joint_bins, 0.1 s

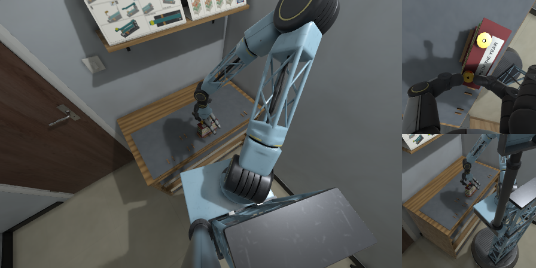R joints 39 42 49 131 -62 35 -159, 535 18 949, 0 0 -100, -80 -60 0, 18, tips 0 -23 158, 30 124 157, 0 18 160, -30 125 157. Torso joints 601. Base. Camera 4 184 1736, 48 -14 -86, -28 -96 0

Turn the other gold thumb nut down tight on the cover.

125 126 124 128 132 125 146 4 128 128 128 128 126 130 128 127 128 128 126 130 128 128 128 128
